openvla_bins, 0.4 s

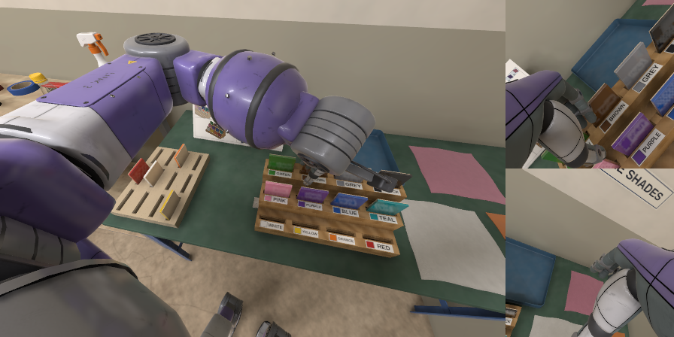R 456 -133 107, 0 61 79, 47 -70 54, 96, tips 15 -12 123, 21 106 124, 4 106 125, -13 107 122. L 140 12 406, -6 59 81, -47 69 -54, 32, tips 15 -23 125, 21 -70 126, 4 -71 125, -12 -71 121. Base. Head 28 52. Camera 544, 0 -62 -79

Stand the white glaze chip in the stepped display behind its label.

128 128 128 128 128 128 255 128 128 128 128 128 128 128 128 128 128 128 128 72 99 144 131 151 173 87 128 128 128 128 128 128 128 128 128 128 128 128 128 128 128 128 128
